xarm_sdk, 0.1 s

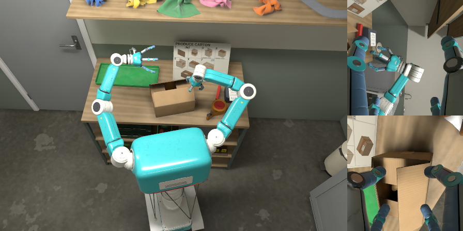R 453 -245 276, 34 1 -94, -67 71 -24, 77, tips 0 -45 123, 45 0 123, 0 45 123, -45 0 123. L 534 -5 477, 0 -98 -20, 71 -15 69, 126, tips 0 73 124, 73 0 123, 0 -72 124, -73 0 123. Base. Camera -605 119 1642, 53 -11 -84, -21 -98 0
right.set_servo_cartesian([453.2, -245.2, 276.5, -165.7, 14.4, -133.1])
right.set_gripper_position(522)
right.move_thumb(0.0, -45.4, 123.4)
right.move_index(45.3, 0.0, 123.3)
right.move_middle(0.0, 45.4, 123.1)
right.move_ring(-45.1, 0.0, 123.1)
left.set_servo_cartesian([534.0, -4.8, 476.8, 106.3, 44.0, 11.2])
left.set_gripper_position(850)
left.move_thumb(0.0, 72.6, 123.5)
left.move_index(72.9, 0.0, 123.3)
left.move_middle(0.0, -72.3, 123.6)
left.move_ring(-73.0, 0.0, 123.5)
base.move(0.0, 0.0, 0.0)

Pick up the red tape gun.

right.set_servo_cartesian([453.4, -244.9, 276.6, -165.7, 14.4, -133.2])
right.set_gripper_position(525)
right.move_thumb(0.0, -44.8, 123.2)
right.move_index(45.4, 0.0, 123.3)
right.move_middle(0.0, 46.1, 123.1)
right.move_ring(-45.6, 0.0, 123.8)
left.set_servo_cartesian([534.3, -4.7, 454.3, 106.3, 44.0, 11.2])
left.move_thumb(0.0, 72.5, 123.6)
left.move_index(72.4, 0.0, 122.8)
left.move_middle(0.0, -72.5, 123.6)
left.move_ring(-72.9, 0.0, 123.5)
